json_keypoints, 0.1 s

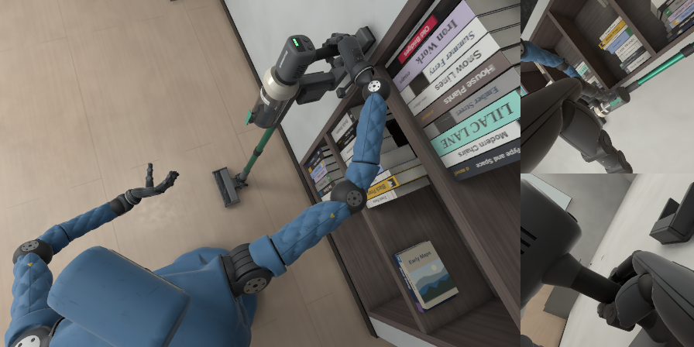R 623 -706 1119, 69 13 -71, 72 -12 68, 3, tips 16 33 121, 24 52 122, 6 53 121, -13 53 119. L 572 -74 730, 74 -65 18, 67 71 -20, 96, tips 17 13 122, 29 -106 123, 6 -107 125, -18 -107 121. Camera 150 -235 1776, 25 -19 -95, -37 -93 8
{"right": {"points": [540.4, -721.9, 1203.9, 615.1, -704.9, 1110.8, 631.8, -707.6, 1126.6], "thumb": [15.6, 32.6, 121.2], "index": [24.0, 52.1, 122.3], "middle": [5.6, 52.6, 120.7], "ring": [-13.1, 52.8, 119.2]}, "left": {"points": [483.7, 3.9, 708.6, 611.4, -33.0, 718.2, 533.2, -115.5, 741.1], "thumb": [16.9, 12.7, 121.9], "index": [29.1, -106.0, 123.5], "middle": [5.6, -106.9, 124.6], "ring": [-18.0, -107.3, 121.1]}}

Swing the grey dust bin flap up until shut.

{"right": {"points": [537.6, -723.5, 1213.0, 613.6, -706.6, 1121.2, 628.0, -709.0, 1134.8], "thumb": [20.6, 58.7, 111.1], "index": [23.0, 38.7, 116.9], "middle": [5.6, 52.5, 120.7], "ring": [-13.2, 52.1, 118.6]}, "left": {"points": [483.4, 4.2, 708.5, 611.1, -32.7, 718.3, 532.8, -115.2, 741.1], "thumb": [16.8, 12.6, 122.0], "ring": [-18.2, -107.6, 120.7]}}
